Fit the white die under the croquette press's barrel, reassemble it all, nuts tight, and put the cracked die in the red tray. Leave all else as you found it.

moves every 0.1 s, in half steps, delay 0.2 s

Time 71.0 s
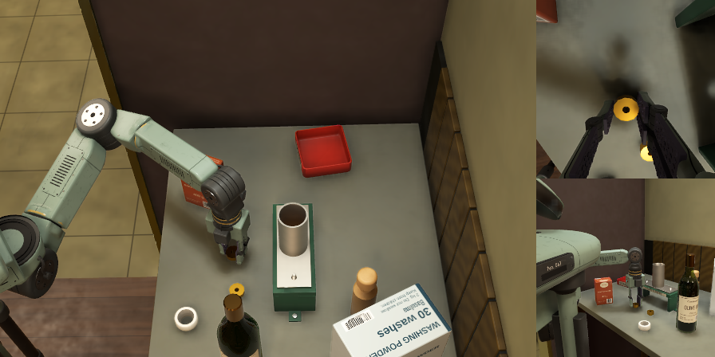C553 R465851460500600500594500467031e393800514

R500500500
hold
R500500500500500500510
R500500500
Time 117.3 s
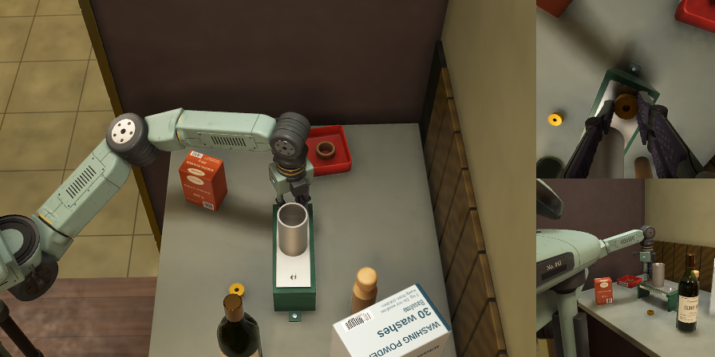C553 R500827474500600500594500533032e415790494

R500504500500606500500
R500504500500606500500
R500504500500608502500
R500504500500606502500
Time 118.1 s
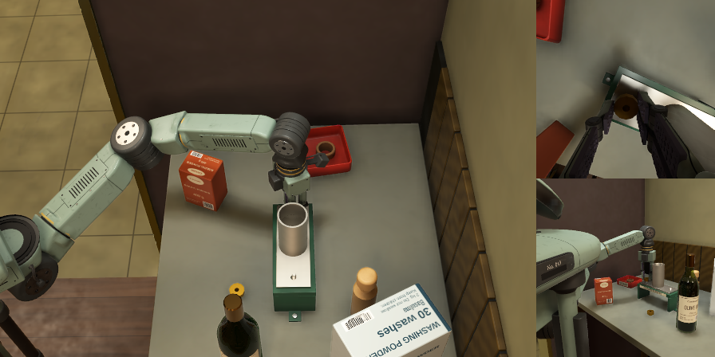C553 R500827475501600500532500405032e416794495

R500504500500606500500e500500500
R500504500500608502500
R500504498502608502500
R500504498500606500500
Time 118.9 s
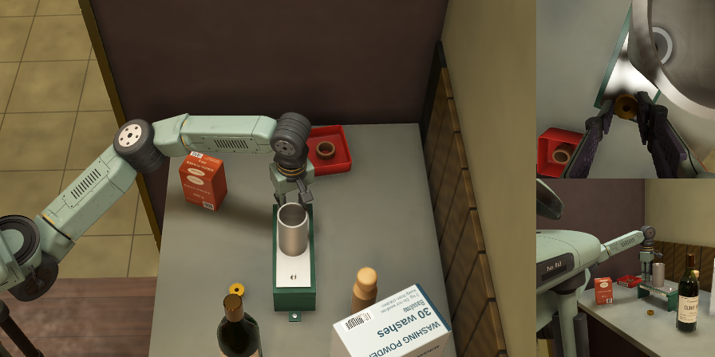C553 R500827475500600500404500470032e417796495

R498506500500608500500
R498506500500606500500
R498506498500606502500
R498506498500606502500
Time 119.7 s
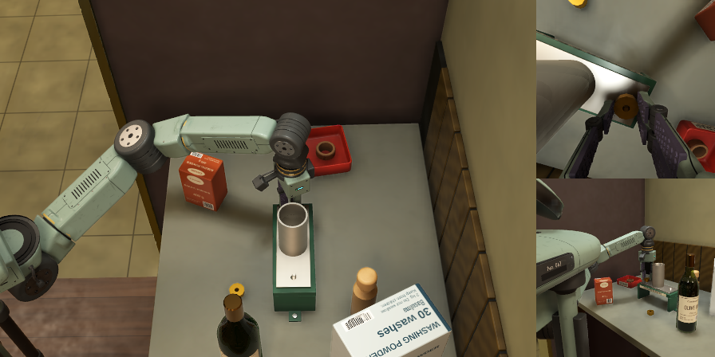C553 R500827474501600500472500596032e418797495

R498506500500534502509
hold
R500500500
hold
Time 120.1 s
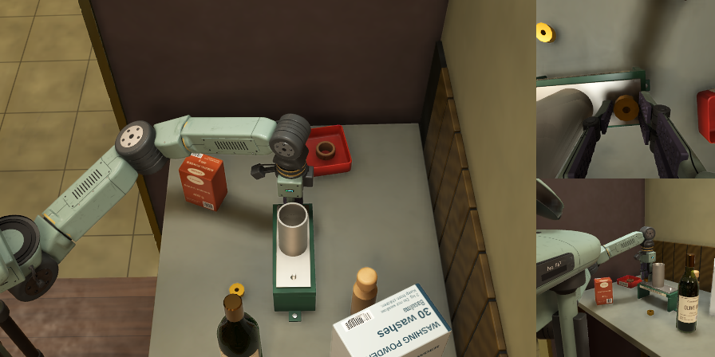C553 R500828474500600500510500599040e418799496

hold
hold
R500500500500478500500
R500500500500452500500
R500500500500424500500
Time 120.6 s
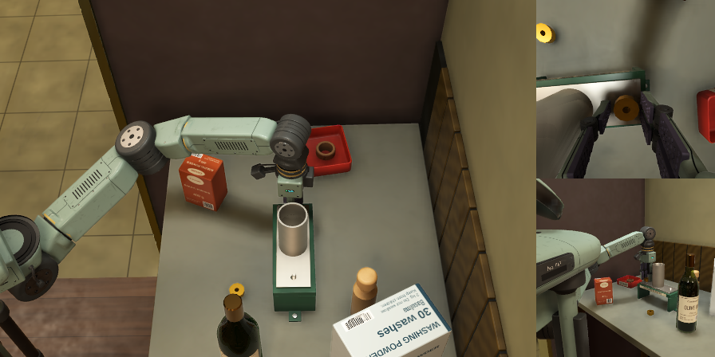C553 R500828474500600500510500599041e418798495

R502498500500402500500
R502498500500390500500
R500500500500390500500
R500500502500390498500
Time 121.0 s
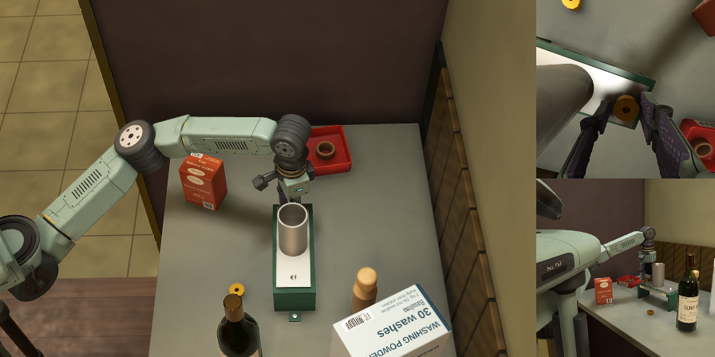C553 R500828474500600500458500591041e418797495

R500500502500388498500
R500500500500388500500
R500500500500388500500
R500500500500388500500
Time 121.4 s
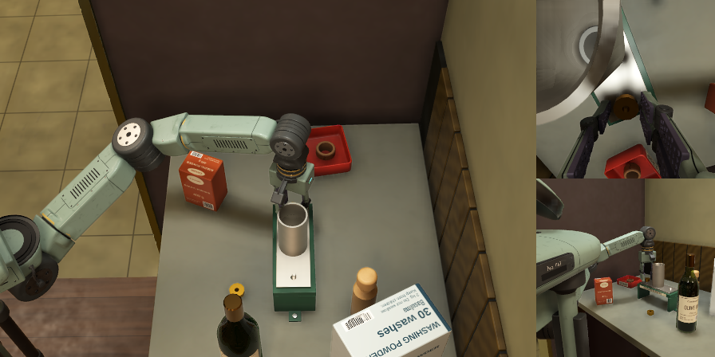C553 R500828474500600500405500531041e417795495

R500500502500388500500
R500500502500390500500
R500500500500388500500
R498500500500390498500
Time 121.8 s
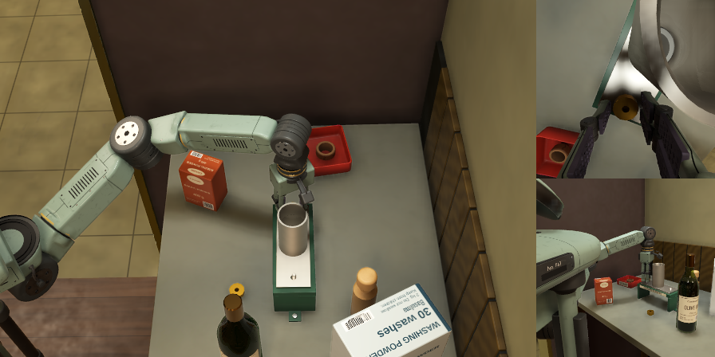C553 R500828475500600500414500450041e416793494

R498498500500390498500
R498500500500388500500
R500500500500388500500
R500500500500390500500
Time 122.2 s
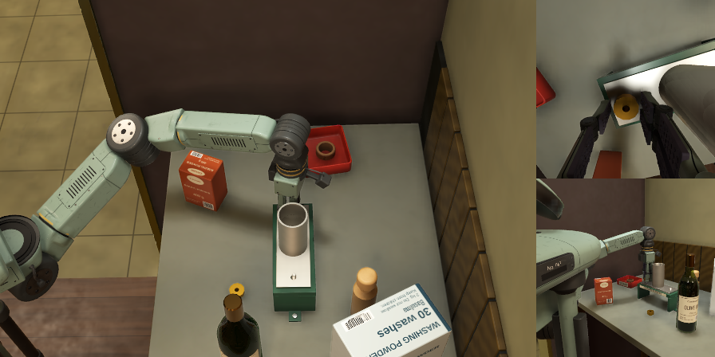C553 R500828475500600500479500402041e415790494

R500498500500388500500
R500500498500390500500
R500500498500392498500
R500500500500388498500
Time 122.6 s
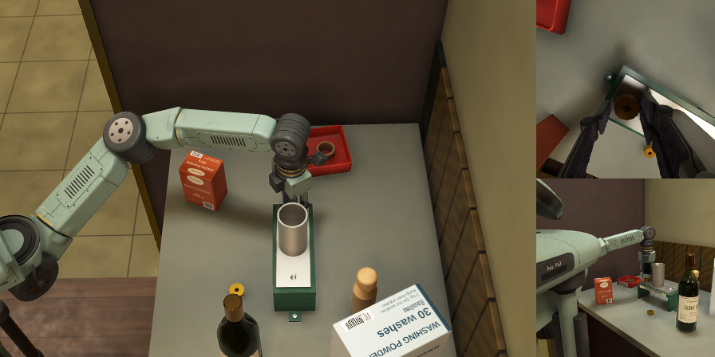C553 R500827475500600500559501419041e414787493

R500498500500386500500e498496498
R500500500500388500500e502504502
R500502500500390500500
R500500500500390500500
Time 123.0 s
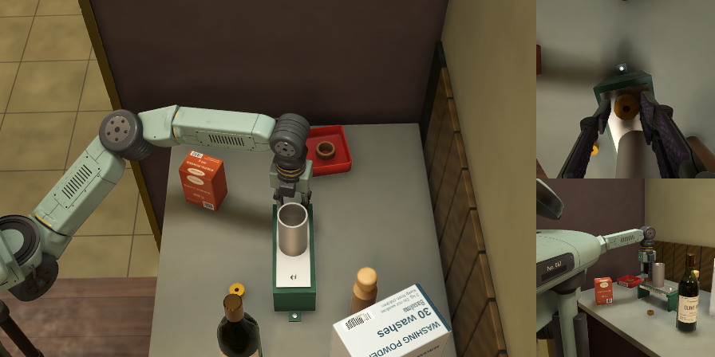C553 R500827475500600500599500488041e413784492

R500498498500390500500
R500498498500410500500
R502500500500442498460
R500500500500490498500
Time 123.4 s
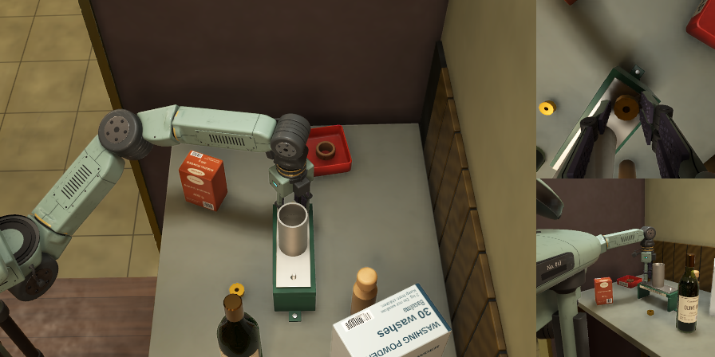C553 R500827474500600501576500565041e413782491

R498500502500536500500
R500500500500574502500
R498500500500600502500
R498500502500608500500
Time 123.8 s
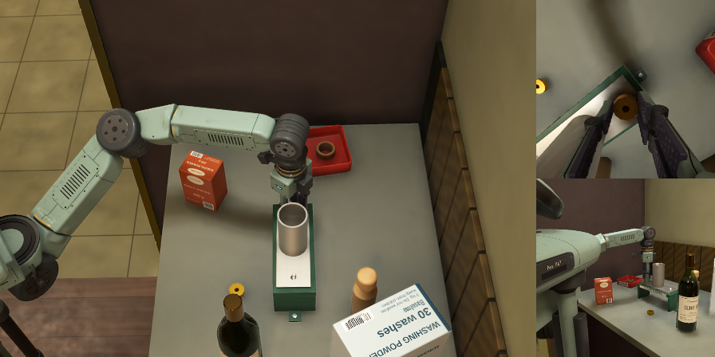C553 R500827474501600500567499574033e412782491

R498500502500610500500
R500500502500612500500
R500500502500612500500
R500500502500608500500
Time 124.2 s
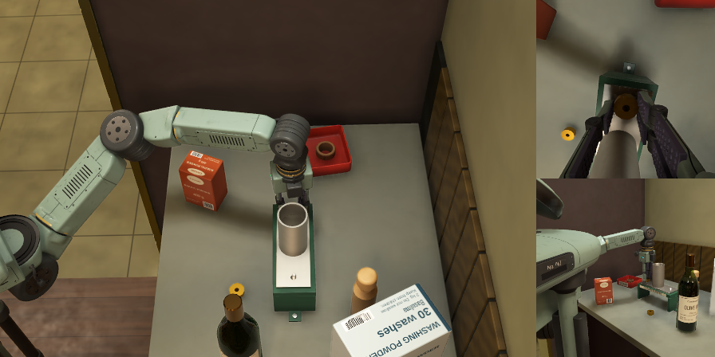C553 R500827474500600500600500506032e413785493

R500500502500610500500
R502500502500612500500
R502500502500612500500
R502500500500612500500
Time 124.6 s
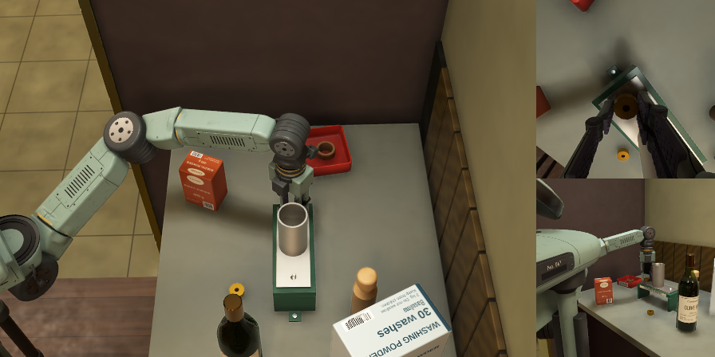C553 R500827475500600500571500430032e414789494

R502500500502612500500
R502500500502610500500
R502500500502612500500
R502500500502612500500
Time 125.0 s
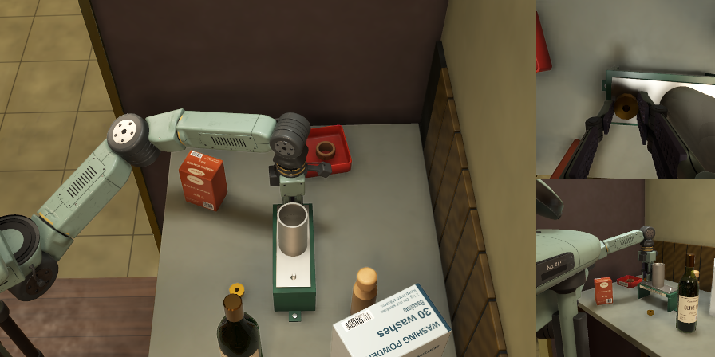C553 R500827475500600500496500400032e415792495

R502500498502612500500
R502498498500610500500
R500498498500612500500
R500498498500612500500
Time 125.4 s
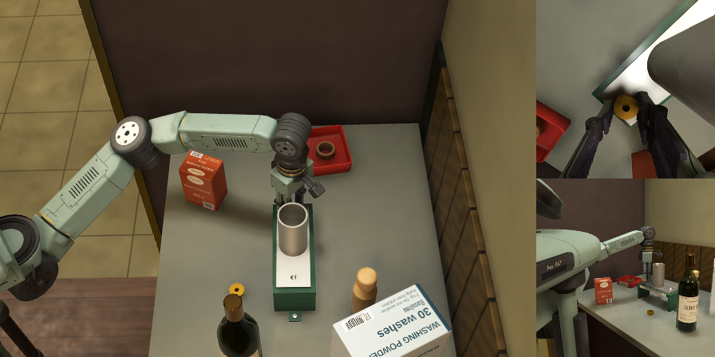C553 R500828475500600500424500435032e416794495

R500498498500612500500
R500498498500610500500
R500498498500612500500e496498500
R498498498500610500500
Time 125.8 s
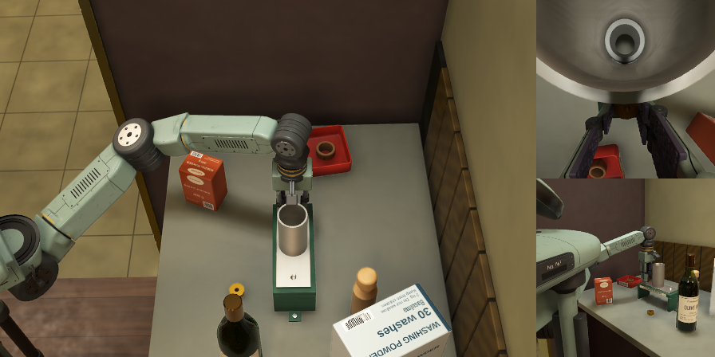C553 R500828475500600500401500513032e417796495

R498498498500610500500
R498498498500610500500
R498498498500606500500
R498498500500586500500
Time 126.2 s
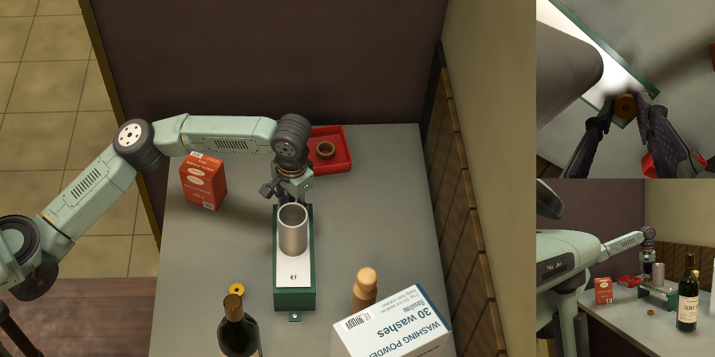C553 R500828474500600500443500582032e417796495

R498498500500562500510
R498498500500534500509
hold
hold
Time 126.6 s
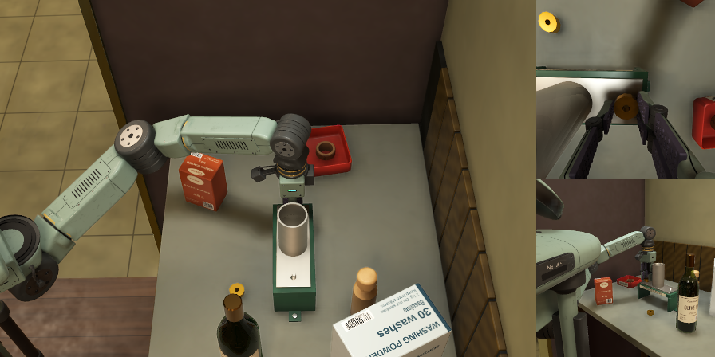C553 R500827474500600500504500600033e418798495

R500500500500500500500
R500500500
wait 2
R500500500500478502500
R500500500500452502500
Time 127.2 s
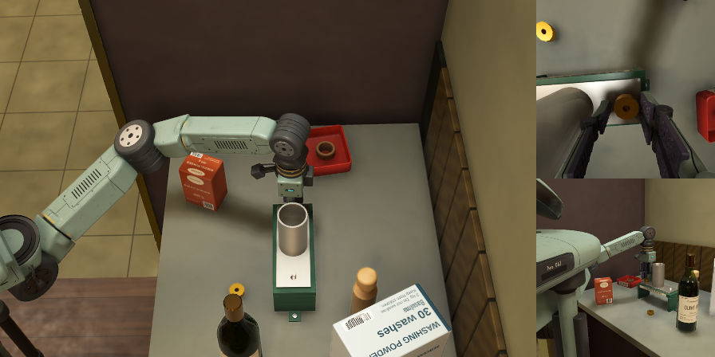C553 R500827474501600500509500600041e417798495

R500500500500422500500
R500500500500400500500
R500500500500392500500
R502500500500390500500
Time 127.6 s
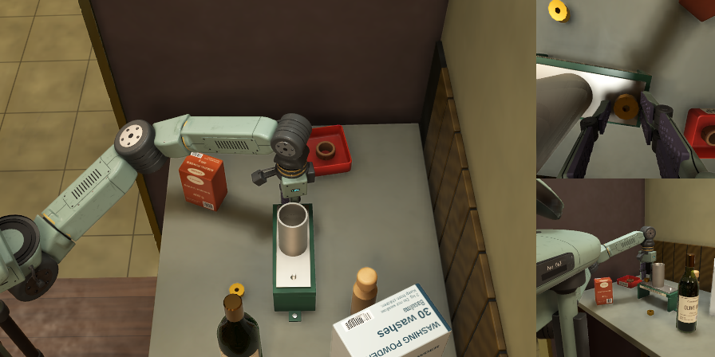C553 R500827474500600500475500597041e418797495

R502500500500388500500
R500500502500390500500
R500500502502390500500
R500500500502390500500
